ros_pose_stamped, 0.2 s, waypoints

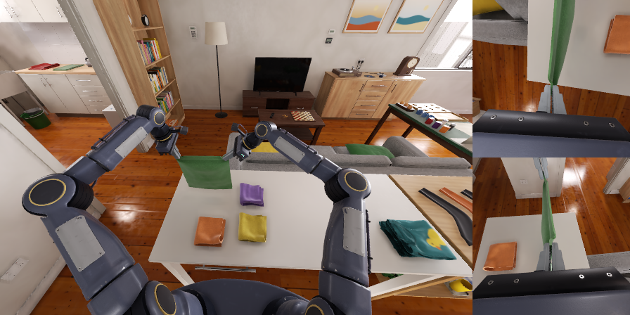R 588 80 1124, 8 71 -70, 100 -2 9, 3. L 586 303 1126, 21 -9 -97, -98 -2 -21, 3. Base. Camera 58 6 1595, 75 4 -66, 5 -100 0
right_pose: {position: {x: 0.5884, y: 0.0796, z: 1.1238}, orientation: {x: -0.648, y: -0.656, z: -0.303, w: 0.239}}
right_gripper: {position: 0.0026}
left_pose: {position: {x: 0.5858, y: 0.3031, z: 1.1264}, orientation: {x: -0.705, y: 0.699, z: -0.106, w: 0.043}}
left_gripper: {position: 0.0025}
base: {forward: 0.0000, left: 0.0000, turn_left: 0.000}

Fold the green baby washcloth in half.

right_pose: {position: {x: 0.5886, y: 0.0786, z: 1.1241}, orientation: {x: -0.650, y: -0.656, z: -0.302, w: 0.238}}
right_gripper: {position: 0.0024}
left_pose: {position: {x: 0.5856, y: 0.3041, z: 1.1263}, orientation: {x: -0.706, y: 0.699, z: -0.104, w: 0.045}}
left_gripper: {position: 0.0000}
